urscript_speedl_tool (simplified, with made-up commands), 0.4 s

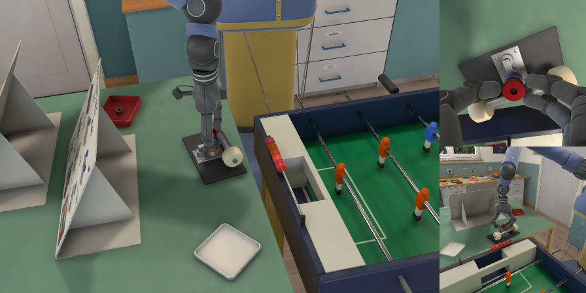R -70 747 947, 0 100 0, 7 0 100, 32, tips 0 -28 158, 15 27 160, -15 26 160. Base. Camera 1576, -4 64 77, 100 6 0

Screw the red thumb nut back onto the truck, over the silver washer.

speedl(in_tool([-0.003, -0.001, -0.001, 0.00, 0.00, -1.89]), a=5)
rq_move(202)
set_thumb([0.000, 0.000, 0.000])
set_index([0.000, 0.000, 0.000])
set_middle([0.000, 0.000, 0.000])
set_base([0.000, 0.000, 0.000])
